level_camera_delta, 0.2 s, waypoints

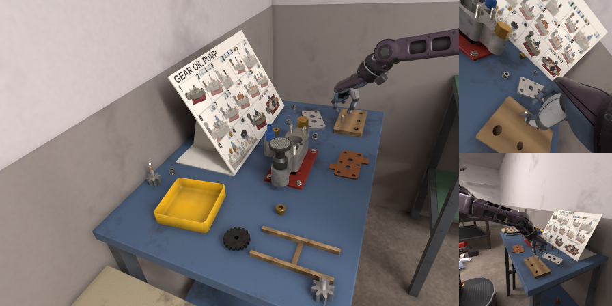R 303 459 841, 0 100 0, -90 0 44, 11, tips 13 23 104, 13 56 105, 6 37 62, -8 34 55, -18 33 50. Base. Camera 518, -6 57 82, 100 10 0

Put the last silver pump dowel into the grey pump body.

R500515500500500500500t500500500i500500500m500500499r500500500l500500500 B500500500
